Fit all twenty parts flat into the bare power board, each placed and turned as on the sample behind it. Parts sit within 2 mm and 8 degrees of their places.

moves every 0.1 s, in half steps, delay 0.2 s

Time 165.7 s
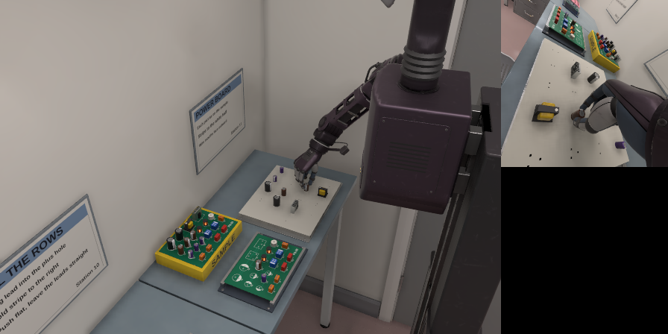C536 R541740554500600500416500446006t513526605i513552606m505537562r491534555l482533550e592644544

Rt501508497i501492497m500500498r500500499l500500499
Rt501512495i502488495m500500497r500500497l500500498
Rl501500498
Rt501513496i502488496m500500497l501500498
Rr500500498l501501498
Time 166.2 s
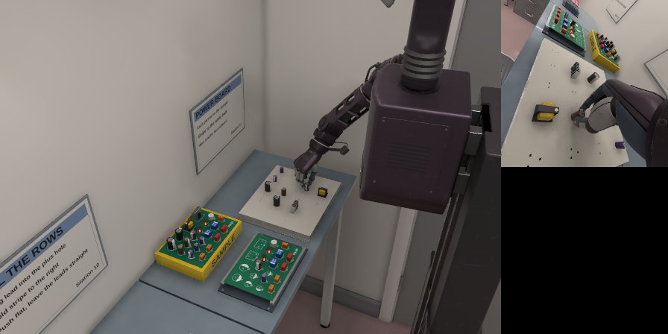C536 R541740554500600500416500446004t512527604i513550605m505537560r492534553l482533549e592644544

Rm500500497r500500498
hold
Rm500500497r500500498l500500498
hold
R498498498
R498494498m500500498r500501498l500500498
R500488498
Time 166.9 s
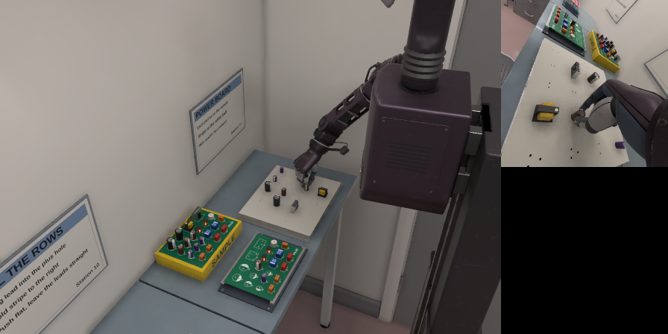C536 R541740554500600500416500446004t512527604i513551605m505537555r492534550l482534545e592644544

R500482498
R500472496e518484503
R500460498e522476506
R497456490500494500500m500501499r500501499l500501500
R488458477500482500500
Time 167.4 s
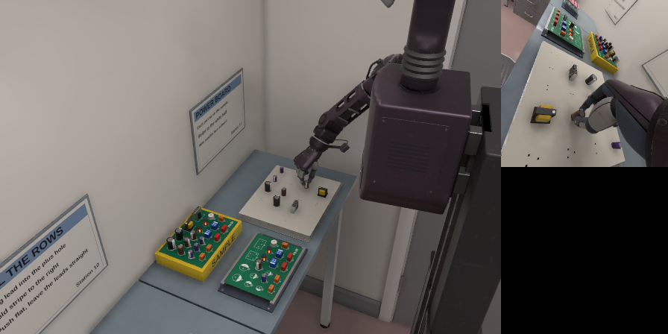C536 R541736554500600500416500446004t512527604i513551605m506537553r492535548l482534543e594642545

R475468452500466500500
R463478427500454500500
R453488401498448500500
R444494384498446500500
R440498376500446500500
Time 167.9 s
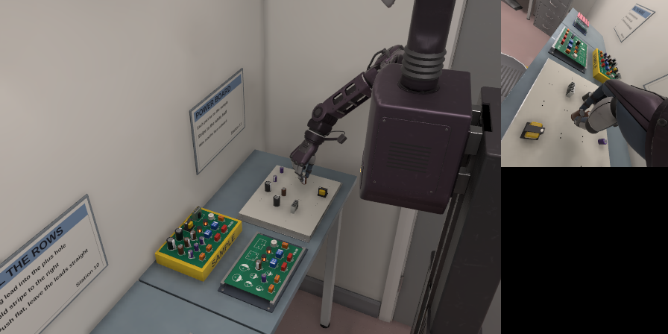C536 R537728545500600501429500430004t512527604i513551605m506538552r492536547l482535543e594636547

R439498373500446500500
R439498373500446500500e425546485
R439500371500444500500e411546478
R439500373500444500500
R439498371500444500500
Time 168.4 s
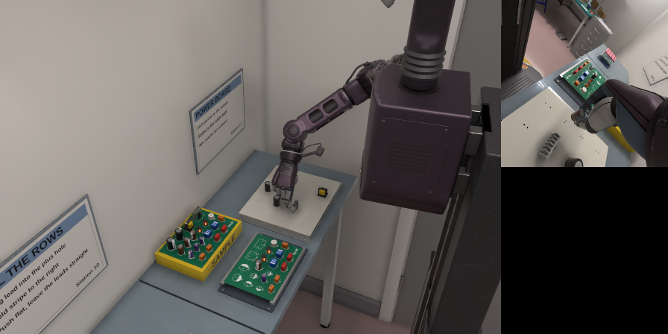C536 R523727515500600500469500405004t512527604i513551605m506538552r492536547l482535543e581646545

R441498374500446500500
R441498372500446500500e384536436
R442502378500446500500e381524426
R446504388500446500500
R456510407500450500500
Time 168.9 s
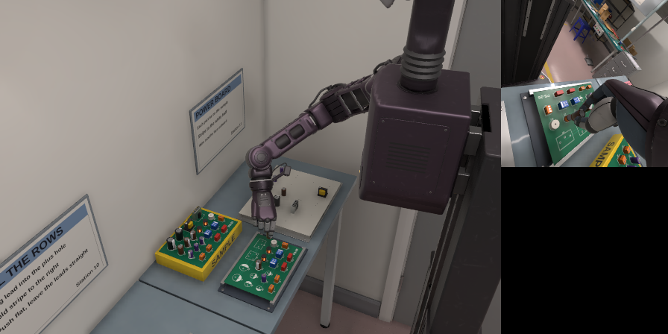C536 R508727484500600500517500401004t512527604i513551605m506538552r492536547l482535543e555658533

R472520434500458500500e427504431
R485526463500472502500e451498453
R493530485500486502500
R500528496
R502522498t502512497r500501500
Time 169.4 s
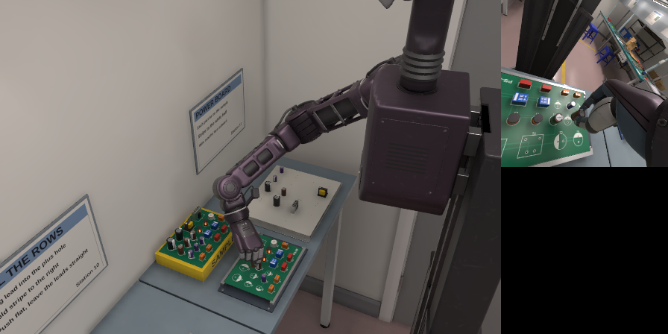C536 R498731464500600500553500415004t512527604i513551605m506538552r492536547l482535543e533660514

R500514498
R500508498
hold
hold
hold
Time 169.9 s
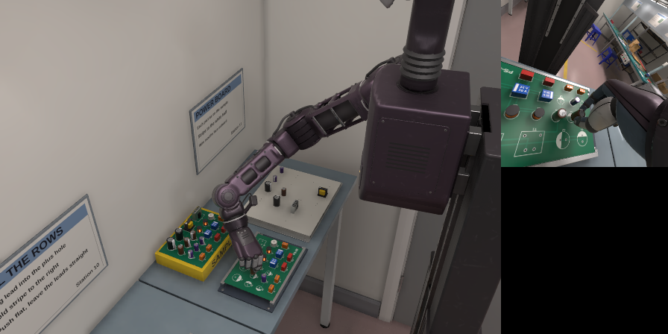C536 R498736463500600500555500416004t513527604i513551605m506538552r492536547l482535543e532662511

R500500498
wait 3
R502504496498500498500
R502508496496498496500
R500508498
R498504502
R498502500
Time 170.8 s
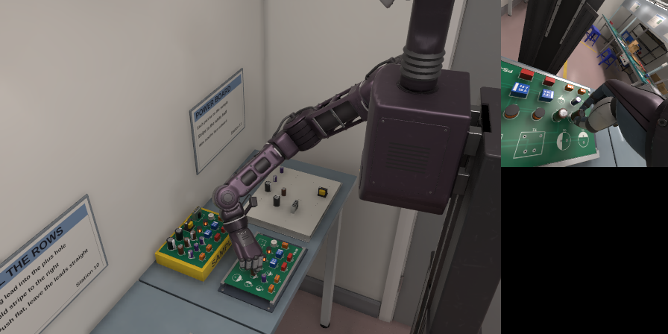C536 R498737463501600499555498416004t513527605i513551605m506538552r492536547l482535543e532663510

R498502496
R501500492
R502500494
hold
R502500500
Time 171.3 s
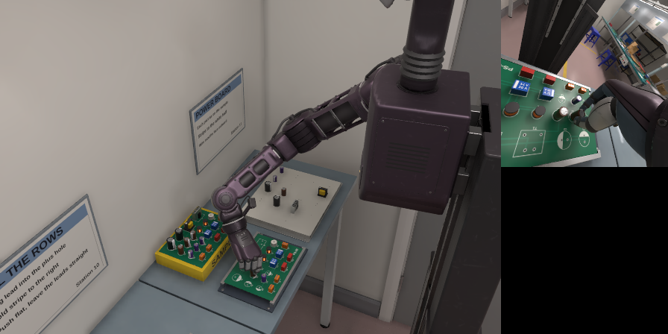C536 R498738463502600498555498417004t513527605i513551605m506538552r492536547l482535543e532663509

R500500500
R498500500
hold
R500500496
R502500496
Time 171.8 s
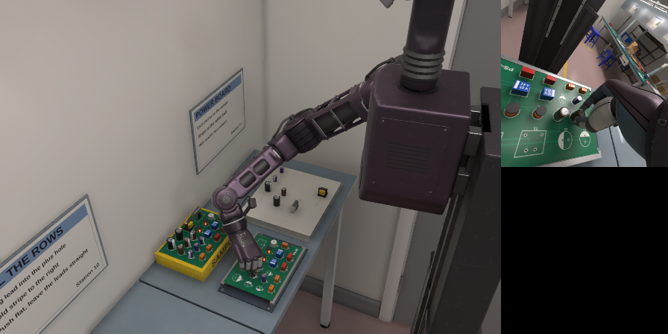C536 R498738463502600498555498417004t513527605i513551605m506538552r492536547l482535543e532663509

hold
hold
hold
R502502498500500502500
R502506498498498502500
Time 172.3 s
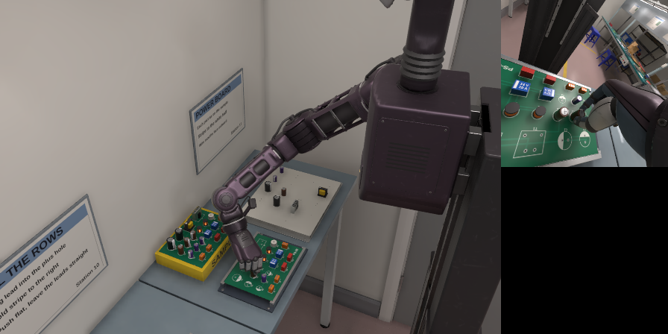C536 R498738463502600498555498417004t513527605i513551605m506538552r492536547l482535543e532663509

R502504496498498502500
R502502496
hold
hold
Rt501509497i502491497
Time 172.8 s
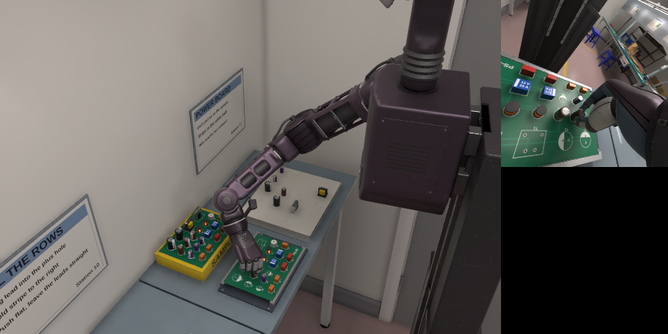C536 R498739463500600497556497417004t513527605i513550605m506538552r492536547l482535543e533664509

Rt500503499i500497499
Rt500499500i500501500
Rt500497500i499503500
Rt500495500i499505500
Rt500493500i499508500m500499504r500498502l500500501
Rt500495500i500505500m500499503r500499503l500498505
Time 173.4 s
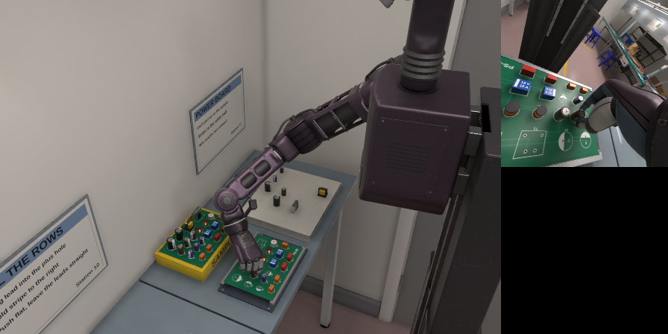C536 R498739463501600497556497417007t512525605i513552605m506538552r492536547l482535543e533664509

Rt500498500m500499507r500498506l500499503
hold
Rm500500505r500500503l501499502
R500498498m500499503r500500502l501499503
R500494498m500500502
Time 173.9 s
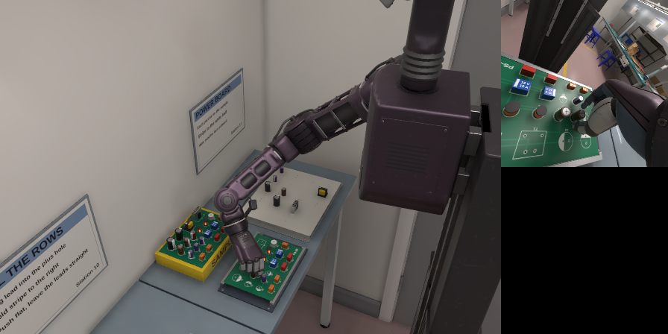C536 R498739463501600497556497417016t512519605i513559605m506536559r492534552l481534546e533664509

R500490500r500500502
R500486500l500500501
R500480500500502500500
R503476510500506500500
R510474529500514500500
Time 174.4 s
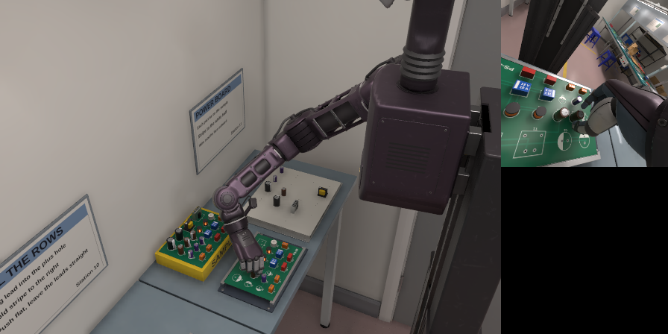C536 R498737463501600497556497417015t512520605i513559606m506536562r492534555l482533549e533663510

R518478555500520500500
R525486578500526500500e549480570
R531494598502528500500
R533496609502528500500
R534498613502528500500
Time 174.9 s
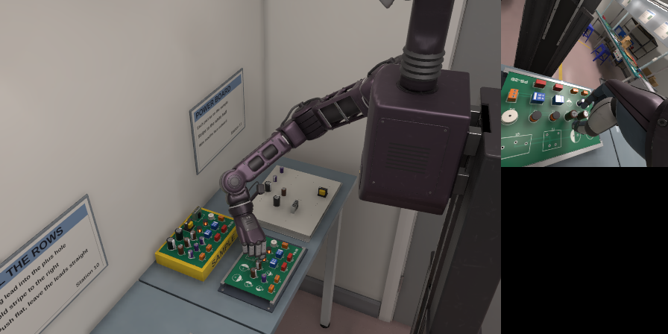C536 R502732476500600497542498409015t512520605i513559605m506536562r492534555l482533550e543658525

R534500615500528500500
R536500617500528498500
R536500615502528498500
R534500615502528500500e548474531
R534500615502526500500
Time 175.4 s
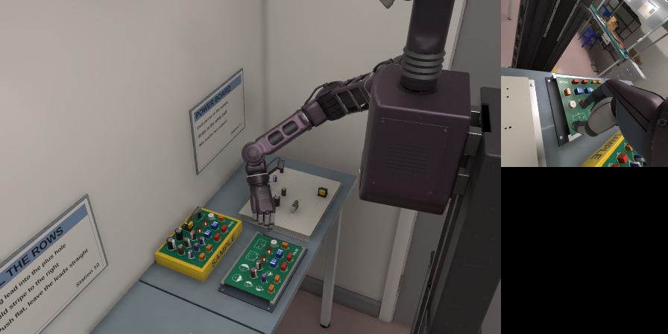C536 R509732502500600498521498402015t512520605i513559605m506536562r492534555l482533550e557655536

R534498617502526500500
R534500613502528498500
R531502604502528498500
R528508592502528498500
R521516570502524500500
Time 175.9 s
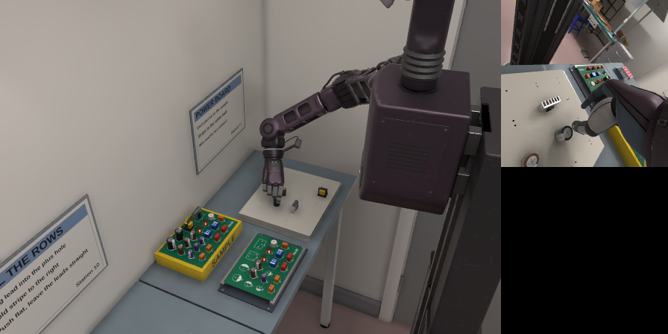C536 R518732535500600499495499400015t512520605i513559605m506536562r492534555l482533550e567650542

R515522543502518500500
R507526519502510500500
R502526504
R500520498
R500514498
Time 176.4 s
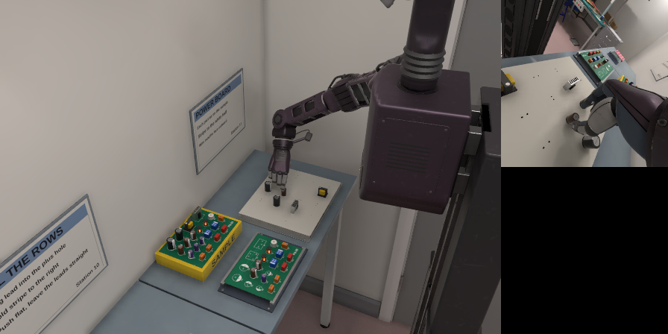C536 R522736548500600500479500402015t512520605i513559605m506536562r492534555l482533550e566653540

R500508498
R500504498
hold
hold
hold
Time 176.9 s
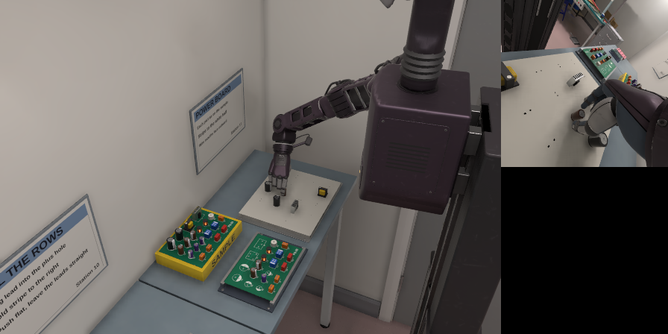C536 R522740548500600500479500402015t512520605i513559605m506536562r492534555l482533550e563655537

hold
hold
R500498496
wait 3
Rt500506500i500494500
hold
Rt500506500i500494500
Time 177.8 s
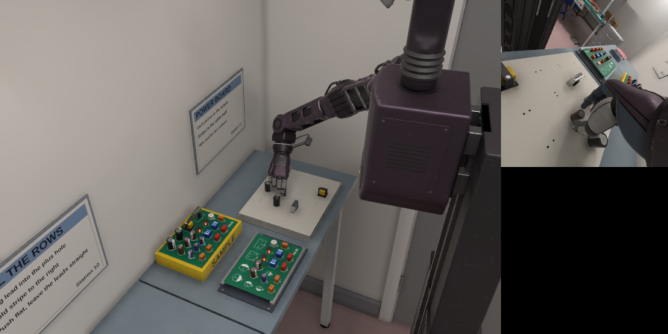C536 R522740548500600500479500402015t512520605i513558606m506536562r492534555l482533550e563655537

Rt500505500i500494500
Rt500505500i501494500
Rt500502499i500497499
Rt501506498i501494498r500500499l500500499
Rt501511496i502490496m500500497r500500497l500500498
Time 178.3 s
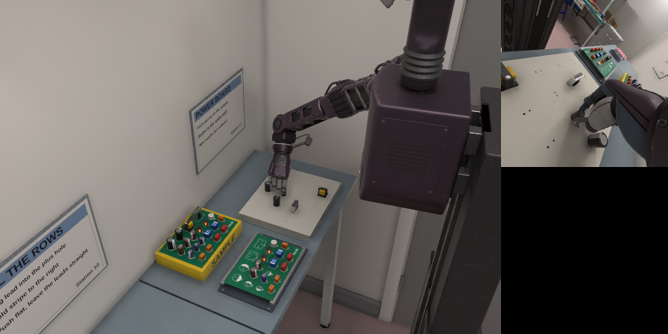C536 R522740548500600500479500402005t512526605i513551606m506536562r492534555l482533550e563655537

Rt501513496i502488496l501500498
Rl501500498
Ri502488495m500500497r500500498l501501498
Rr500500498
Ri502488496m500500497r500500498l500500498
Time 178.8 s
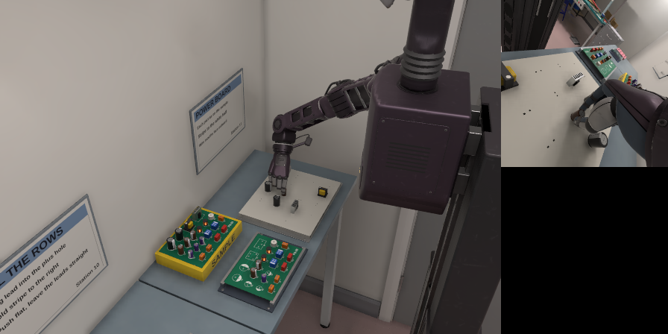C536 R522740548500600500479500402004t512527604i513550605m506537559r492534553l483533548e563655537

hold
Rt502513496m500500497r499500498l500500498
hold
R502494498
R500488498m500501498r500501498l500501499
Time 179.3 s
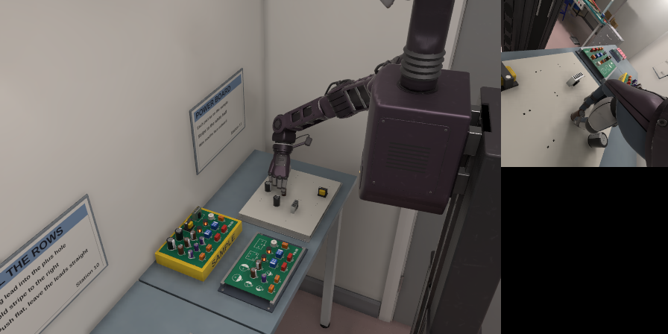C536 R522740548500600500479500402004t512527604i513550605m506537555r492534550l482533545e563655537

R500482498
R500474498
R502462496e522470524
R500454494500502500500
R495456484500514500500
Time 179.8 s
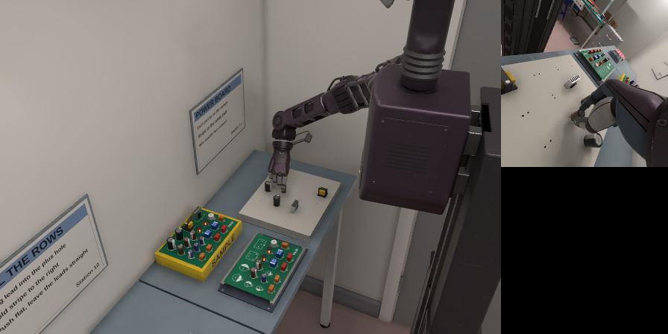C536 R522736548500600500479500402004t512527604i513550605m506538553r492535548l482534544e566653539

R490466465500526500500
R482476439500540500500
R474486412500548500500t503512496r500501499l500501499
R468492389500554500500
R464498379498554500500e514488505
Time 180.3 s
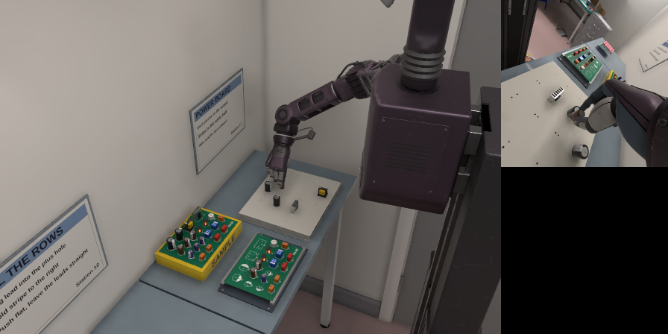C536 R520727540500600501460501409004t512527604i513550605m506538553r492535548l482534544e576645545

R468498388498548502500e496492504
R473498404498540502500
R474498412498536502500
R474498412498536500500e497536484
R472498408498536500500e512568467
